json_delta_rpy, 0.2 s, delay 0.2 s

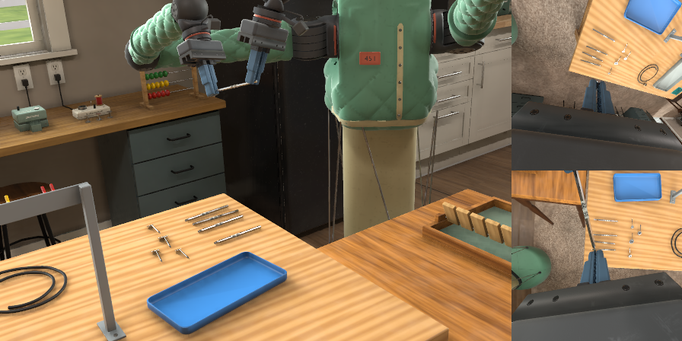R 691 -437 1098, 38 27 -89, 83 -53 19, 2. L 753 -325 1137, 14 -29 -95, 80 -54 28, 5. Camera 2005 -105 1402, -92 -17 -36, -15 99 -6

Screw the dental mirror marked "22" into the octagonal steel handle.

{"right": {"position": {"x": 0.7, "y": 0.1, "z": -0.3}, "rotation": {"roll": 4.9, "pitch": 8.1, "yaw": 2.6}, "grip": 0.00}, "left": {"position": {"x": -0.5, "y": 1.0, "z": -0.6}, "rotation": {"roll": -3.3, "pitch": -6.3, "yaw": -1.5}, "grip": 0.00}}
